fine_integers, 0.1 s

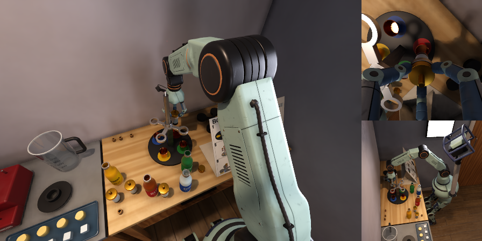R 554 -2 190, 0 1 -100, 15 -99 -1, 37, tips 0 -26 146, 23 13 146, -23 13 146. Base. Camera 46 179 712, 63 -26 -73, -39 -92 0
55354,-200,19041,-31202,-2291,-60,3674,0,-2641,14585,2278,1296,14606,-2300,1314,14591,0,0,0

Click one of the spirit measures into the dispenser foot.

55354,-200,19049,-31206,-2289,-80,3430,0,-2749,14538,2333,1349,14609,-2359,1368,14594,-7,-1,0
